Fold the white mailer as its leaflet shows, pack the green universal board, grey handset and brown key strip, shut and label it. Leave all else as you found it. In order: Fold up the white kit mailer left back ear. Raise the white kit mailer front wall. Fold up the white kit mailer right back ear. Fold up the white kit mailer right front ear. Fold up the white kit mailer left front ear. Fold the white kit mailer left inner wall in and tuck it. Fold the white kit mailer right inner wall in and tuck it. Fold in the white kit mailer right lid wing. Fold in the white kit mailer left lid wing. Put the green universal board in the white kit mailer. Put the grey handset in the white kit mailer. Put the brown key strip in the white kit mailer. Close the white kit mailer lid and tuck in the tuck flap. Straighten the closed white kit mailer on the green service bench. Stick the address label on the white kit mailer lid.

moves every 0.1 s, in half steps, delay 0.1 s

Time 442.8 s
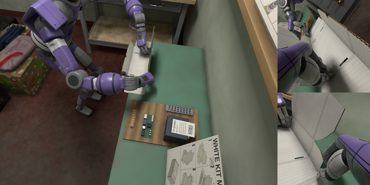C554 R521718428513593535581470551015t515532624i521562625m504562625r488563622e425691405 L521721500539592494514501599000t512462624i521451625m503450624r487450621e481667595

R460502543481500488500i501499500e445514486
R470502553480498493500
R478502561480498500500
R486504568480500507500
R497508570484506508500
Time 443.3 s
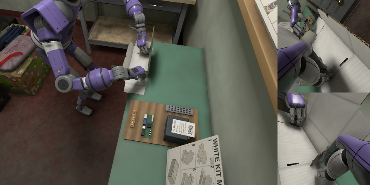C554 R511718439522595520578470555014t515532624i521561625m504562625r488563622e413696403 L521721500539592494514501599000t512462624i521451625m503450624r487450621e481667595

R508510569491512508500
R515510556498516503500m500501500
R521506541500516500500
R523506533502516497500m500502500
R523504525502514497500m500501500r500501500
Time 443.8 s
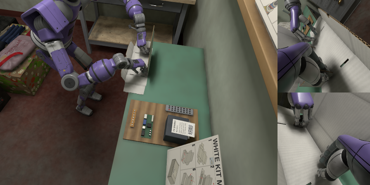C554 R513720453519597511585478549015t515532624i521562625m504562625r488562622e418699410 L521721500539592494514501599000t513462624i521451625m503450624r487451621e481667594

R516504515
Rr500502500
hold
R501502498500500500500
R498498499
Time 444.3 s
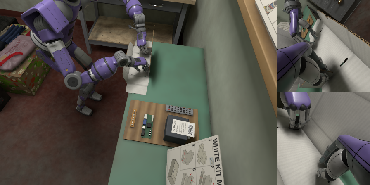C554 R516720457522597511587476543015t515532624i521562625m504563625r488562621e420701414 L521721500539592494514501599000t513462624i521450625m503451624r488451621e481667594

R486484499499494502500
R472468497496486505500
R462448487495482506500
R455436473496482509500
R453438449495484514500
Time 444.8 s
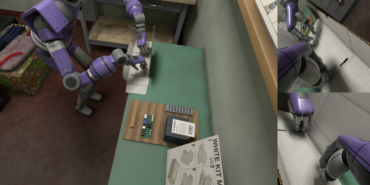C554 R511714456519598511584478550015t515532624i521562625m504563625r488563622e419698409 L521721500539592494514501599000t513462624i521450625m503451624r488451621e481667594

R454452428496488515500r500499500
R456478409499492514500
R454506405502492514500
R450524407503494512500
R444532418504494511500
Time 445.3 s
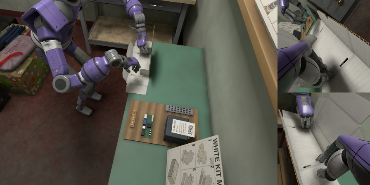C554 R498705437507599510580488558015t515532624i521562625m504563625r488563622e412689396 L521721500539592494514501599000t513462624i521450625m503451624r488451621e481667595

R430544447
R419554481502498504500
R412560503
R418560513
R454542528
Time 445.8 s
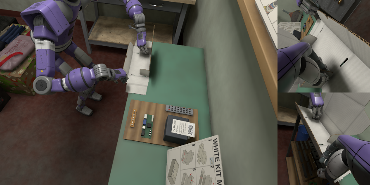C554 R479717427502599513579491560015t515532624i521562625m504563625r488562622e390687391 L521721500539592493514501599000t513462624i521450625m503451624r488451621e481667595

R498518539
R535494527
R552478507
R562470494
R562468494499498502500
